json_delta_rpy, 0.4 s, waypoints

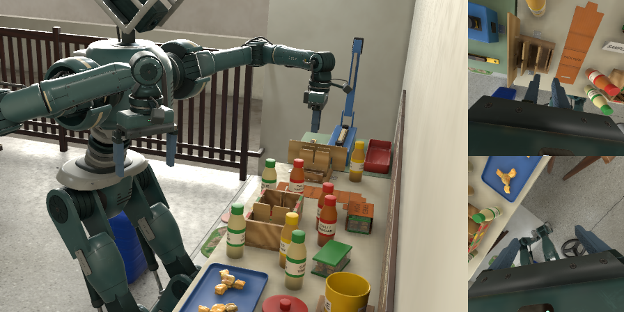R 359 -311 259, -1 -1 -100, -35 -94 1, 110. L 419 431 180, 0 -1 -100, 27 -96 1, 24. Base. Camera 1101 -1166 703, -49 80 -35, 84 54 5

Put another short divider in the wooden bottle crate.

{"right": {"position": {"x": 0.0, "y": 0.1, "z": 0.0}}, "left": {"position": {"x": -6.0, "y": 26.9, "z": -55.1}, "rotation": {"roll": 0.3, "pitch": 0.2, "yaw": 0.0}}}
